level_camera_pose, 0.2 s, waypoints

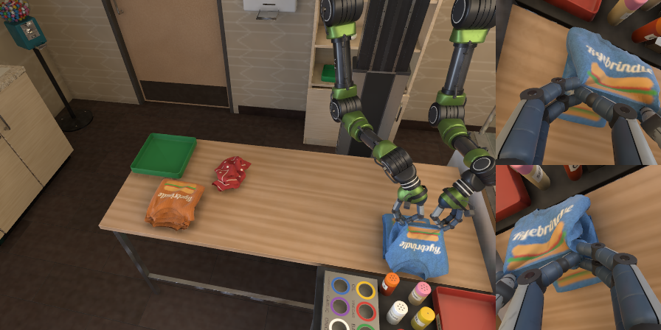R 496 1020 655, -3 96 -29, -88 11 46, 0, tips 0 -5 141, 12 6 143, -12 6 144. L 613 1020 630, -10 96 -27, -99 -11 -5, 0, tips 0 3 141, 12 -6 144, -12 0 142. Base. Camera 1190, -4 73 68, 100 6 0
R624755414497596471412511546000t500500500i500500500m500500500 L653755407490596473401489495000t500500500i500500500m500500500 B500500500

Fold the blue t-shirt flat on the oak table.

R625760419498597476412510547000t500520488i500484492m500483491 L654760412492597478401490495000t500481487i500518491m500512493
